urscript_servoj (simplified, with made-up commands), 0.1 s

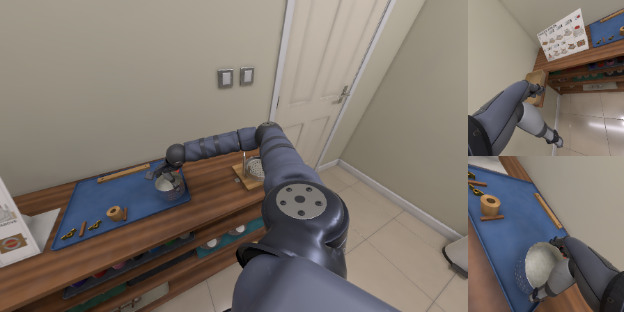R joints 72 64 -85 104 50 -56 55, 577 -315 922, 0 0 -100, 100 -4 0, 96, tips 17 -11 123, 21 111 121, 3 110 125, -13 105 121, -27 99 105. L joints 67 121 -34 120 113 -77 11, 312 460 1234, 0 0 -100, -100 0 0, 96, tips 15 12 123, 21 -106 124, 4 -106 125, -13 -107 122, -28 -104 102. Torso joints 718. Base. Head -59 39. Camera 96 -74 1441, 41 -67 -63, -85 -52 0
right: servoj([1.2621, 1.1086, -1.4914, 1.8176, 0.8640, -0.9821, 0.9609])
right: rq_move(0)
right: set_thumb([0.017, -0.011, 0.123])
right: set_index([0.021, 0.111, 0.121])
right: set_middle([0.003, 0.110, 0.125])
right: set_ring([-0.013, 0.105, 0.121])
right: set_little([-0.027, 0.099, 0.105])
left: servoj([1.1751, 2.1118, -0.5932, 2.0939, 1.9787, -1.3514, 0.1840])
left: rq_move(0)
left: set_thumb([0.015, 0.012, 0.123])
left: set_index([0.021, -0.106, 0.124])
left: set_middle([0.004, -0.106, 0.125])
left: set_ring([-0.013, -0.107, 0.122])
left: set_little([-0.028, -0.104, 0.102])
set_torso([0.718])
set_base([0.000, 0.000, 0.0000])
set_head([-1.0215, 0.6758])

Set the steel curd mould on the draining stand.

right: servoj([1.2895, 1.1317, -1.4721, 1.8477, 0.8980, -1.0155, 0.9398])
right: rq_move(11)
right: set_thumb([0.014, 0.018, 0.126])
right: set_index([0.020, 0.093, 0.126])
right: set_middle([0.005, 0.093, 0.126])
right: set_ring([-0.012, 0.097, 0.123])
right: set_little([-0.028, 0.102, 0.103])
left: servoj([1.1803, 2.1157, -0.5983, 2.0954, 1.9808, -1.3501, 0.1808])
set_base([0.000, 0.000, 0.0003])
